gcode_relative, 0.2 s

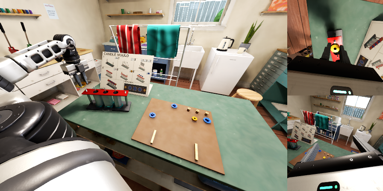R 394 -161 457, 74 67 -7, 63 -66 40, 110. L 242 641 176, 0 -1 -100, 96 26 0, 26. Base. Head 41 38. Camera 105 57 460, 60 52 -61, 66 -75 0

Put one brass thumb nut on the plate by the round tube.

T2 G91 G1 X-0.1 Y-0.5 Z-15.1 A0.0 B0.0 C0.0 S0.2
